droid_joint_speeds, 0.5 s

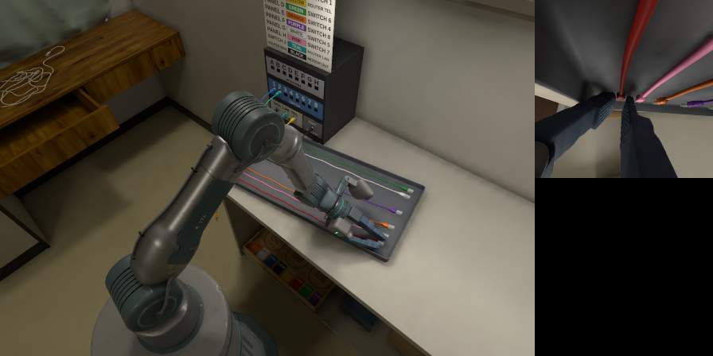R joints 6 45 115 -103 51 170, 582 -252 784, 29 -80 -53, 96 22 19, 15. Torso joints 73. Base. Camera 61 -424 1681, 40 50 -77, 70 -71 -9

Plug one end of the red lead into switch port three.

[0.01, 0.00, 0.01, -0.02, 0.00, 0.02, 0.90, 0.000, 0.000, 0.000, 0.000]
